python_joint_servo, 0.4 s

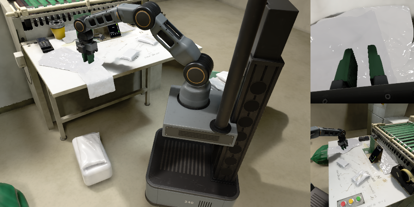R joints 12 46 66 0 68 95, 623 -120 760, 1 1 -100, -95 30 -1, 20. Torso joints 283. Camera 118 931 1376, 10 -77 -62, -99 -17 4
arm.servo_j([0.212, 0.798, 1.156, 0.009, 1.181, 1.664])
arm.gripper.move(0.020)
torso.move(0.283)

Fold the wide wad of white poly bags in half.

arm.servo_j([0.214, 0.804, 1.147, 0.010, 1.195, 1.662])
arm.gripper.move(0.004)
